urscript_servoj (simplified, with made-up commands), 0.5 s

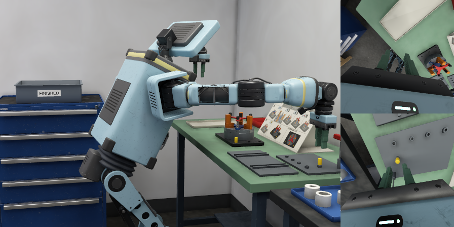R joints 128 61 -102 62 -84 90 9, 556 -556 103, 0 0 -100, 14 99 0, 29. L joints 149 59 -92 97 111 -114 -109, 455 359 307, 0 0 -100, 49 -87 0, 38. Torso joints 406. Base. Camera -570 -1829 487, 36 92 -17, 93 -36 1
right: servoj([2.2278, 1.0649, -1.7829, 1.0853, -1.4712, 1.5739, 0.1549])
right: rq_move(189)
left: servoj([2.6014, 1.0319, -1.5989, 1.6883, 1.9312, -1.9851, -1.8965])
left: rq_move(166)
set_torso([0.406])
set_base([0.000, 0.000, 0.0000])

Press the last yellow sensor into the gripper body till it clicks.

right: servoj([2.1960, 1.0682, -1.8134, 1.0992, -1.4600, 1.5097, 0.1590])
left: servoj([2.5977, 1.0332, -1.6007, 1.6906, 1.9301, -1.9822, -1.8966])
set_torso([0.407])
